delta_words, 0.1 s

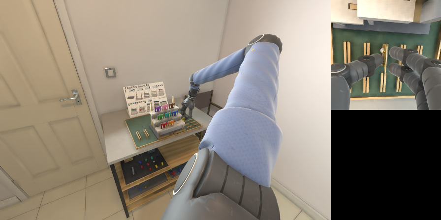R 167 584 935, -21 98 2, -46 -12 88, 9, tips 0 -16 176, 15 15 178, -15 15 178. Base. Head -62 28. Camera 653, 0 48 88, 100 0 0

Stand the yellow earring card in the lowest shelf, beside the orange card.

R left 1 down 2 near 1 tipaway 0 open 1t500500500i500499500m500500500 B500500500 E500500
